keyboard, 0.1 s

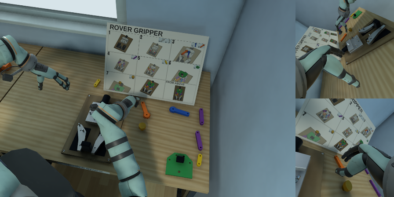R -44 710 517, 8 95 30, 61 -28 74, 32, tips 13 17 104, 18 62 105, 3 62 105. L -337 646 561, 0 100 0, -100 0 -8, 81, tips 13 10 103, 18 -89 104, 3 -90 105. Base. Camera 785, 3 78 63, 100 -4 0

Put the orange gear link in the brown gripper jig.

R> d11 f2 w6 i1 e7 j2 x1
